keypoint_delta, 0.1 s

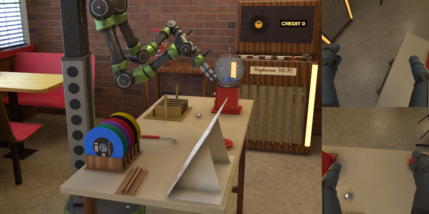R 268 416 1951, 67 71 -20, -17 -11 -98, 126, tips 0 -74 145, 12 73 147, -12 73 147. L 241 378 2675, 74 67 8, 11 0 -99, 126, tips 0 74 145, 12 -72 147, -12 -72 147. Base. Camera 690, 0 28 96, 100 2 0

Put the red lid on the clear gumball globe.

R489548451517493477486492485t500500500i500500500m500500500 L500500500t500500500i500500500m500500500 B500500500
